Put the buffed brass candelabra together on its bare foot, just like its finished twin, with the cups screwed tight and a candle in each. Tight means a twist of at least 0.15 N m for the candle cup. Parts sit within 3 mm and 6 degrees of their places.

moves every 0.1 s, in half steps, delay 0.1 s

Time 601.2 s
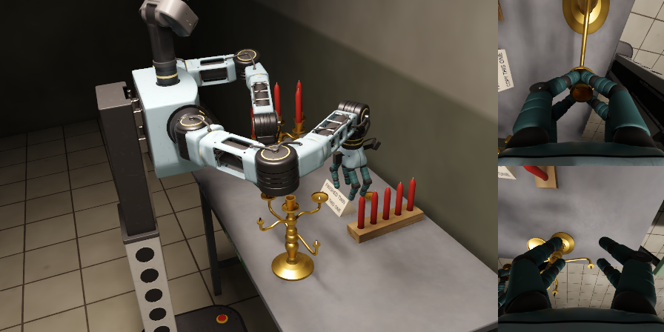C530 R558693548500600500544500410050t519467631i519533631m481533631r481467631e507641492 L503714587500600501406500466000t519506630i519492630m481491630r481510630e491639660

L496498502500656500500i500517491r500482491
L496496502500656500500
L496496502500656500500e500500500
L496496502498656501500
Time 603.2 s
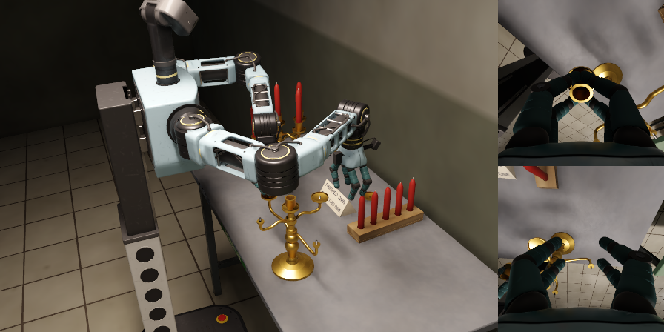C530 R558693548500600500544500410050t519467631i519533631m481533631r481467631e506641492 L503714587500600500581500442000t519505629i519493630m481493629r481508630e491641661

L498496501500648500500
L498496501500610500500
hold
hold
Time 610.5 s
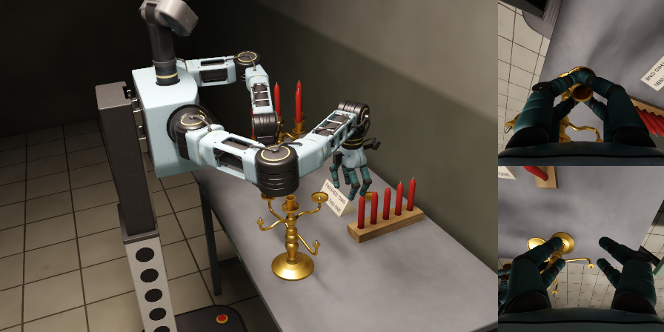C530 R558693548500600500544500410050t519467631i519533631m481533631r481467631e507641492 L502714587500600501582500558000t520501629i519495630m481495630r481507630e491641661

L499496503500656500500
L498496501500656500500
L498496501500656500500
Re499500503 L498496501500656500500e501498497
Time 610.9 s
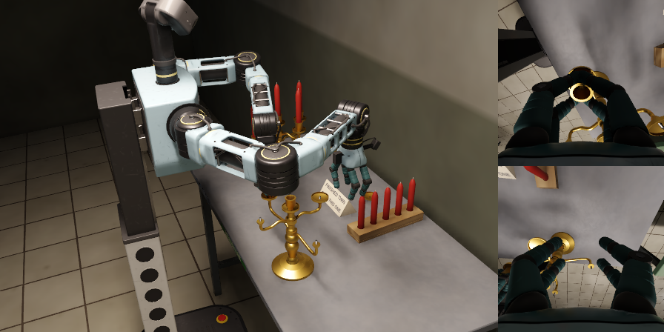C530 R558693548500600500544500410050t519467631i519533631m481533631r481467631e507641492 L502714587500600500598500479000t520501629i519494630m481495630r481507630e491641661

L498496501500656500500
L497496499500656500500
L497496499500648500500e500498500
Re503506501 L497496499500610500500
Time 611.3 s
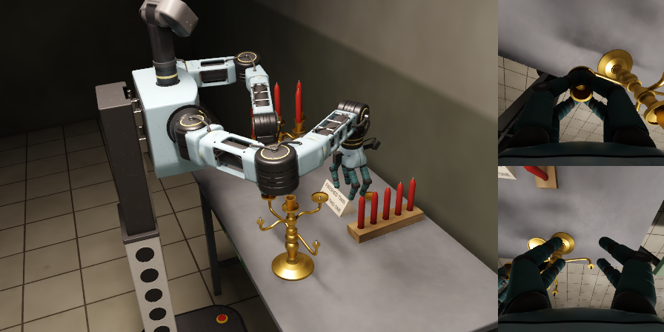C530 R558693549500600500544500410050t519467631i519533631m481533631r481467631e506641492 L503714587500600500552501415000t520501629i519494630m481495630r481507630e491641661

L497496499500566500500
hold
hold
hold
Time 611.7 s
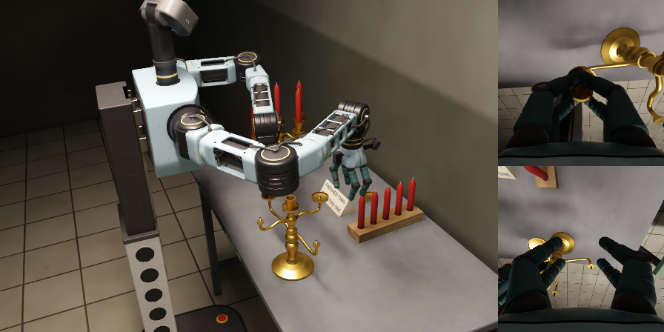C530 R558693548500600500544500410050t519467631i519533631m481533631r481467631e506642492 L503714587499600501526501403000t520501629i519494630m481495630r481507630e491641661

hold
L497496499499496498500
L497496499499488498500t499498498i500510494m500511494r500490495
L497496499499472498500t499509501i500497499m500497499r500502499
L497496499500452500500t499516502i500488501m500488500r500510501
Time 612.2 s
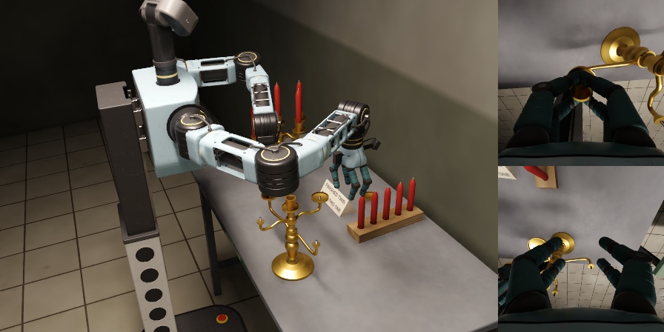C530 R558693548500600500544500410050t519467631i519533631m481533631r481467631e506642492 L503714587500600500528500404000t520502629i519494630m481494631r481507630e491641661

L497496499500418500500t499517502i500487501m500487500r500512501
L496498500500386500500t499514502i500487502m500488501r500512502e500496500
L496500502500364500500t499505501i500492501r500506501
L496500502502354499500t499500500i500498500m500499500r500501500
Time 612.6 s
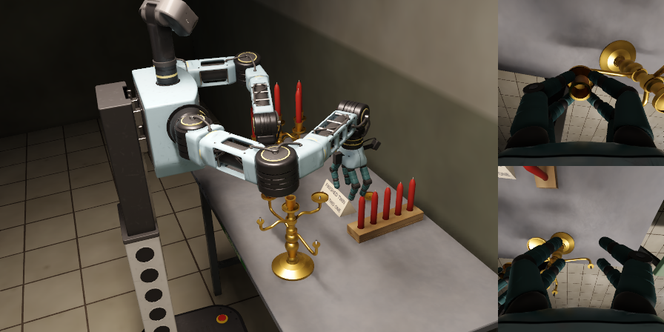C530 R558693548500600500544500410050t519467631i519533631m481533631r481467631e506641492 L503714587500600500565500424023t519521631i519481631m481481631r481519631e491641661

L496500502502350499500t500498500i500501500m500501500e500496496
L496500502502348499500i500502500
L496498502499348498500
L498498501499348498500
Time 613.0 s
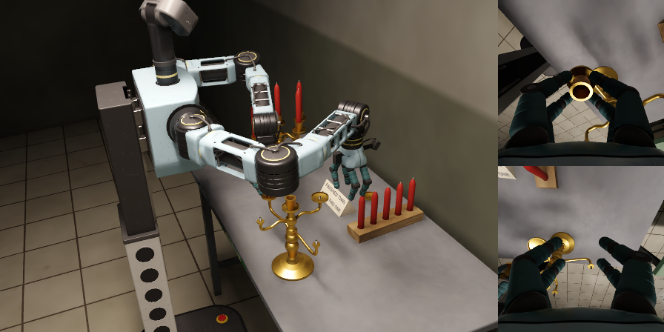C530 R558693548500600500544500410050t519467631i519533631m481533631r481467631e507642492 L502714587500600501600500493022t519519631i519481631m481481631r481519631e491641660

L498498501499348498500e500496500
L498500501500348500500
L496498502500348500500
L496500502500348500500
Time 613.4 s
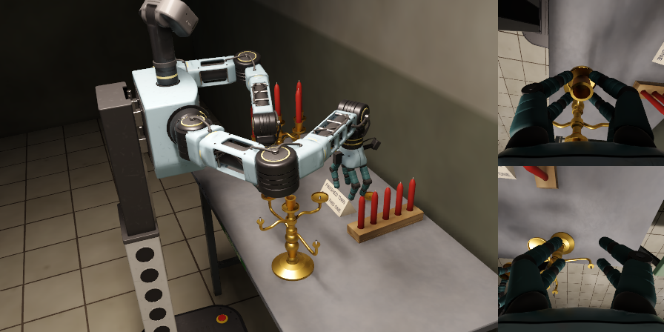C530 R558693548500600500544500410050t519467631i519533631m481533631r481467631e507642492 L503714587500600500575500567021t519519631i519481631m481481631r481519631e491640660

L496498502500348500500e500498500
L498500501500348500500
L498498501500348500500
L498498501500348500500e500494496
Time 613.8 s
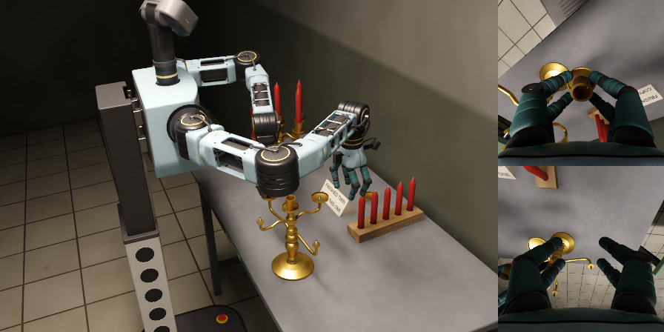C530 R558693548500600500544500410050t519467631i519533631m481533631r481467631e507641492 L503714587500600501504500600021t519519631i519481631m481481631r481519631e491640660

L496498502499348498500
L496500502501348497500
L496498502499348498500
L498498501500348500500
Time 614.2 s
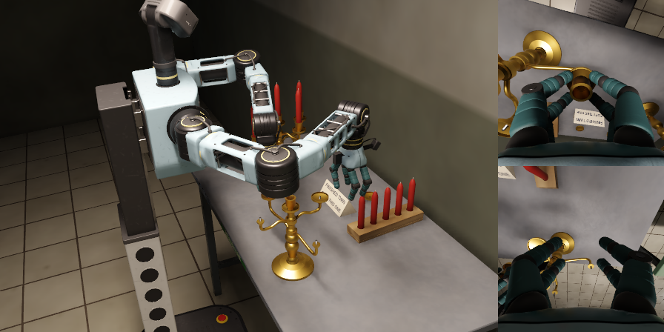C530 R558693548500600500544500410050t519467631i519533631m481533631r481467631e507642492 L502714587500600501431500572021t519519631i519481631m481481631r481519631e491640660

L498498501500348500500e501496497
L498500501500348500500
L496500502499348498500
L496500500499348498500
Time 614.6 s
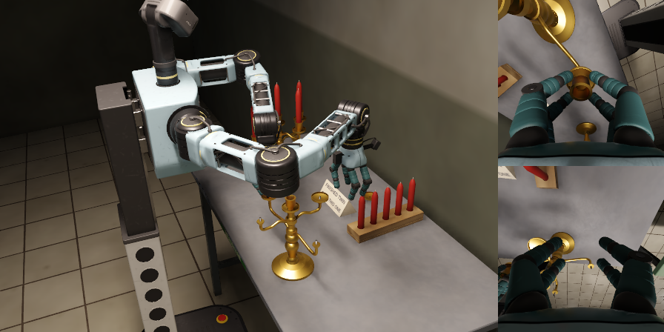C530 R558693548500600500544500410050t519467631i519533631m481533631r481467631e507641492 L503714587499600501400499500021t519519631i519481631m481481631r481519631e491639660

L496500502499348498500e500498500
L496498502500348500500
L498498501502348499500e500490496
L496498502502354499500
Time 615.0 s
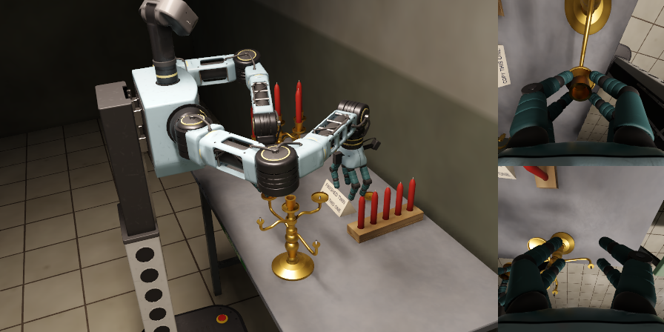C530 R558693548500600500544500410050t519467631i519533631m481533631r481467631e507641492 L503714587500600500430500428021t519519631i519481631m481481631r481519631e491639660

L496500502502392499500
hold
L498500501499472498500
hold
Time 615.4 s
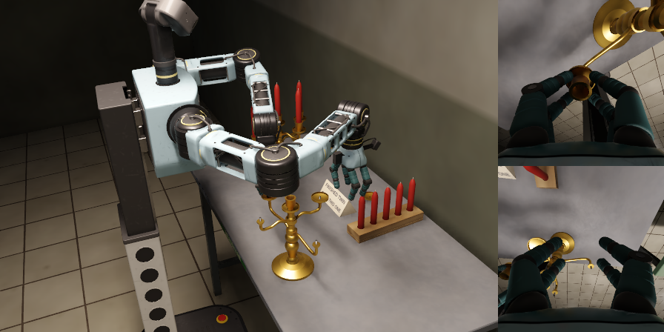C530 R558693548500600500544500410050t519467631i519533631m481533631r481467631e507642492 L502714587500600501478501402021t519519631i519481631m481481631r481519631e491638660

L498498501
L496498502500500500500
Lt500494500i500505500m500505500r500495500
L496498502500502500500
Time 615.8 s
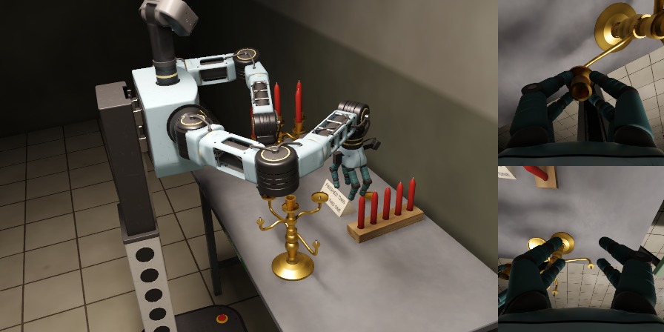C530 R558693548500600500544500410050t519467631i519533631m481533631r481467631e507642492 L502714587500600500481500402019t519518631i519482631m481482631r481518631e491638660

L498500501500504500500t500494500i500506500m500505500
L498500501500508500500t500494500i500506500m500505500r500495500
L498500501500512500500t500494500i500506500m500505500
L496498502500516500500t500494500i500506500m500505500r500495500
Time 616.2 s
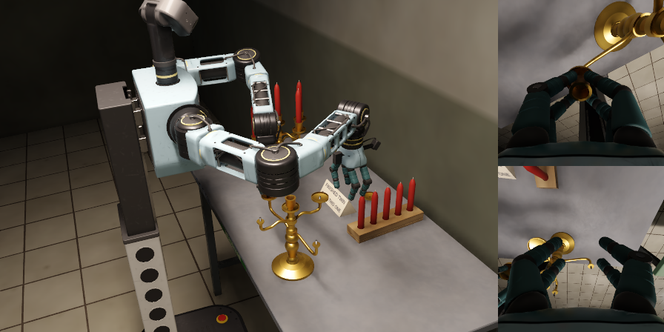C530 R558693548500600500544500410050t519467631i519533631m481533631r481467631e507642492 L503714587500600500478500403005t519510632i519488632m481488631r481512631e491638660

L496498502500526500500t500500499i500506499m500501500r500495500
L496498502500558500500t500501499i500507499m500499500r500495500
L496500502500594500500i500506499r500495500e500502500
L496500500500624500500t500495499i500507497m500507498r500494498
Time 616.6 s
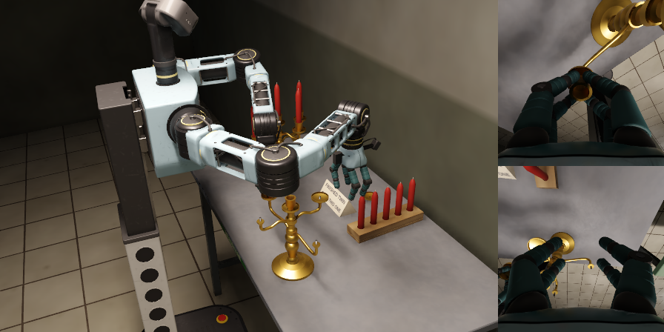C530 R558693548500600500544500410050t519467631i519533631m481533631r481467631e507642492 L503714587500600501455500411003t519510631i519491632m481488631r481509632e491639660

L496500500500638500500t500487494i500520489m500520491r500482490
L496498502500642500500t500480489i500531480m500530482r500471481e500502500
L496498502498644501500t499480488i500534476m500531480r500469478
L496496500498646501500t499482489i500532477m500530479
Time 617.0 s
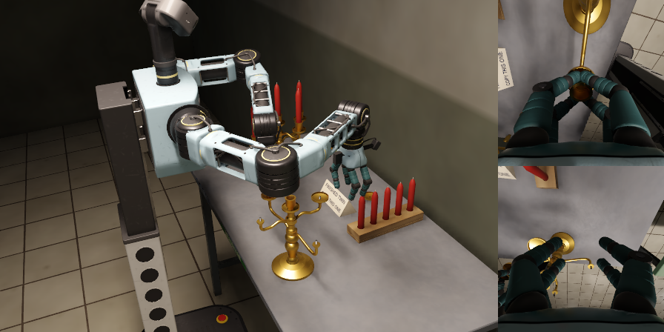C530 R558693548500600500544500410050t519467631i519533631m481533631r481467631e506642492 L503714587500600501407500464000t520501627i519495630m481498628r481504629e491639660

L496494500498646501500t498486492i500530478m500524483e500500500
L496494500500646500500r500472480
L497496499500646500500
L496496500500646500500
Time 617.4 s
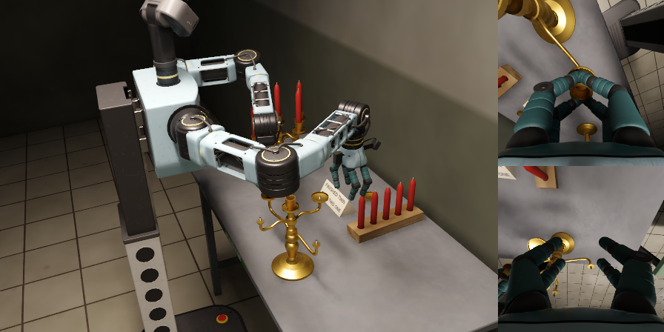C530 R558693548500600500544500410050t519467631i519533631m481533631r481467631e506642492 L503714587500600500408500539000t520501627i519495631m481499628r481505630e491640660

L496496500501646502500e500502500
L496496500500646500500t498486492
L496496500500644500500i500531477
L496496502500644500500r500471479
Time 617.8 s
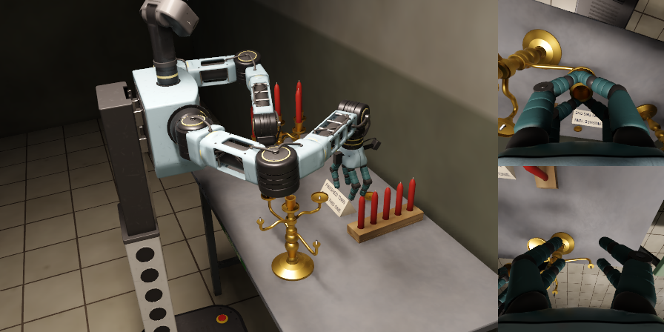C530 R558693548500600500544500410050t519467631i519533631m481533631r481467631e506642492 L502714587500600500461500592000t520501627i519494631m481499627r481505630e491640660

L498496501500646500500e500498500
L498496501500646500500i500532477
L498496501500646500500
L496496502500646500500
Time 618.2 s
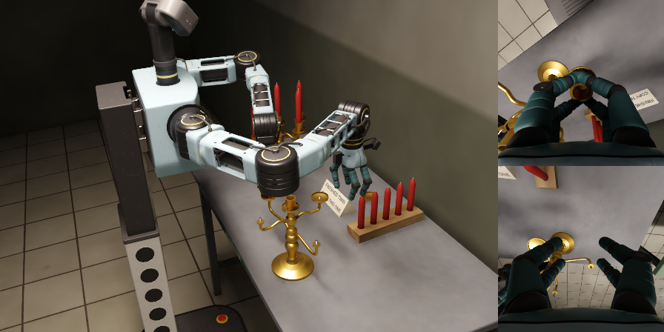C530 R558693548500600500544500410050t519467631i519533631m481533631r481467631e506641492 L503714587500600500536500593000t520500627i519494631m481500627r481506630e491641660

L496496502500646500500t498491496i500526484m500516490r500476485
Re499500503 L496496502500646500500e501498497
L496496502500640500500t498489494i500530480m500518488r500472482
L496496502500604500500t498488493i500534477m500520486r500468479
